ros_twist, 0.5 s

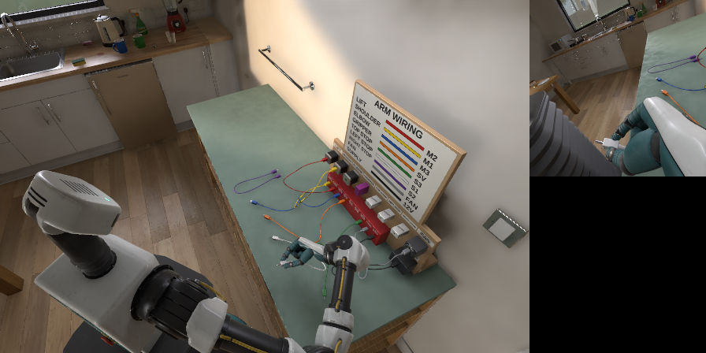R 321 -294 181, -64 58 -51, 68 73 -2, 1, tips 15 35 124, 16 57 126, 7 45 63, -11 43 56, -22 41 51. Base. Camera -78 -477 1039, 60 35 -72, 45 -89 -6

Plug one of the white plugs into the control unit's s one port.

twist: {linear: {x: 0.037, y: 0.000, z: 0.192}, angular: {x: 0.50, y: 0.60, z: 0.00}}
gripper: {position: 0.000}
thumb: {thumb_x: 0.002, thumb_y: 0.015, thumb_z: -0.010}
index: {index_x: 0.003, index_y: -0.013, index_z: -0.010}
middle: {middle_x: 0.000, middle_y: 0.000, middle_z: 0.000}
ring: {ring_x: 0.000, ring_y: 0.000, ring_z: 0.000}
little: {little_x: 0.000, little_y: 0.000, little_z: 0.000}
cmd_vel: {linear: {x: 0.000, y: 0.000}, angular: {z: 0.000}}
